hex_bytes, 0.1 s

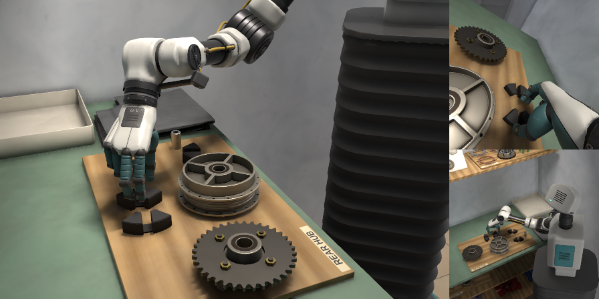R -142 411 704, 0 100 0, -18 0 -98, 51, tips 15 14 124, 24 79 125, 6 80 125, -10 40 66, -21 39 60. Base. Camera 471, 0 44 90, 100 0 0

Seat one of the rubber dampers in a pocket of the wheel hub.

7F98028268008008007BA7FF8288008007DF8008007DD7FE800800800800800800800800800
